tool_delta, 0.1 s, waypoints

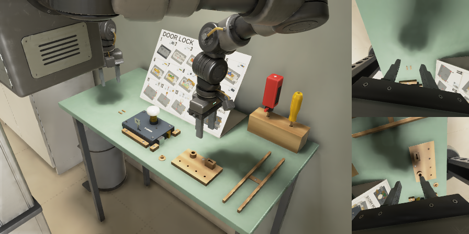R 89 548 716, 0 100 0, -67 0 -74, 49. L -262 547 1035, 0 100 0, 88 0 47, 51. Base. Camera 659, 0 57 82, 100 0 0

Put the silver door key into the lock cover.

R505499500500500500502 L500500500500501501500 B500500500
